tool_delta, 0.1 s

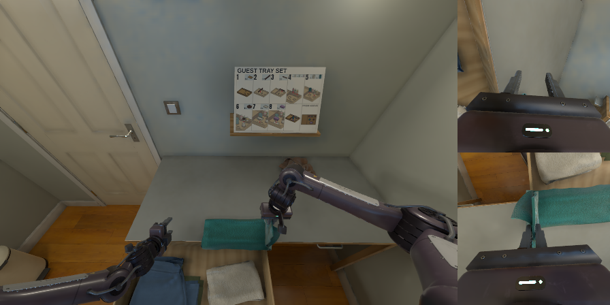R 181 664 276, -1 100 0, -100 -1 1, 7. L -270 720 278, 6 64 76, 0 -77 64, 50. Base. Head 0 43. Camera 1618, 0 68 73, 100 0 0

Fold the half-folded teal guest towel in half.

R500530504500500500499 L500500500500500500500 B500500500
